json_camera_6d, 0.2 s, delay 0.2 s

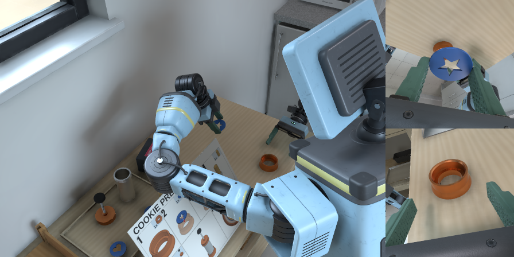R 342 74 1503, -59 78 -22, -75 -42 51, 92. L 89 -17 1336, 48 57 67, 16 -81 57, 52. Base. Camera 1130, -5 -73 -68
{"right": {"position": [0.342, 0.074, 1.503], "rotation": [-0.303, -0.463, -0.833, -0.751, -0.423, 0.508], "gripper": 0.092}, "left": {"position": [0.089, -0.017, 1.336], "rotation": [-0.865, 0.169, 0.473, 0.155, -0.806, 0.571], "gripper": 0.052}, "base": [0.000, 0.000, 0.000]}

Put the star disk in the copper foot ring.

{"right": {"position": [0.342, 0.073, 1.503], "rotation": [-0.302, -0.463, -0.833, -0.751, -0.423, 0.507], "gripper": 0.092}, "left": {"position": [0.181, -0.007, 1.373], "rotation": [-0.879, 0.466, 0.099, -0.261, -0.644, 0.720], "gripper": 0.043}, "base": [0.000, 0.000, 0.000]}
